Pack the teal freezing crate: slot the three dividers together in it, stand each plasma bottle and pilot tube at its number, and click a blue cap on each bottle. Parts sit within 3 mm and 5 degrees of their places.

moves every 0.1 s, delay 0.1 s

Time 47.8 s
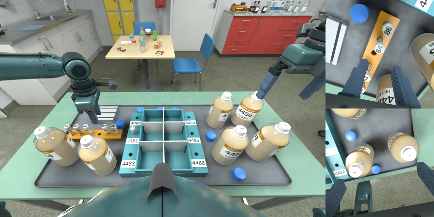C545 R583555318500600500600500500110e629530267 L433597332492600497520499402038e387520285 E500545

L458511501499494504500
L475514501
L489513501500499501500
hold
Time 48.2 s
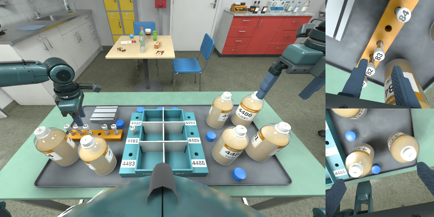C545 R583555318500600500600500500110e629530267 L418602332488599495527498404038e381523279 E500545

hold
hold
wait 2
L501500500
hold
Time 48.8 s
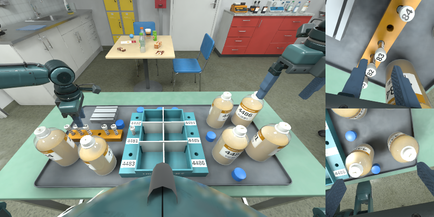C545 R583555318500600500600500500110e629530267 L417603333487599495527499404038e381524279 E500545

hold
hold
L500506499
L500513499e498513501
L500520500e500515504
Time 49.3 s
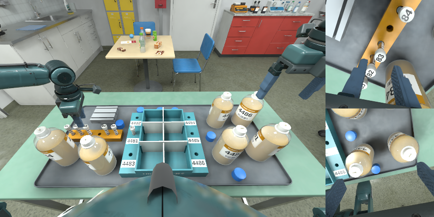C545 R583555318500600500600500500110e629530267 L417604333487599495527499404038e381525279 E500545

L499524500
L500521500
L500515500
L500508501
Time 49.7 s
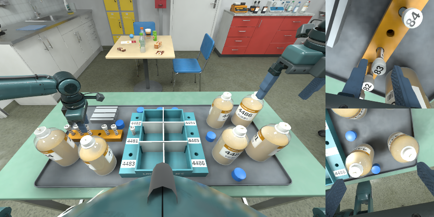C545 R583556318500600500600500500110e629530267 L417613332487599495527498404038e381530280 E500545

L500503500
hold
hold
L500500500500500500479
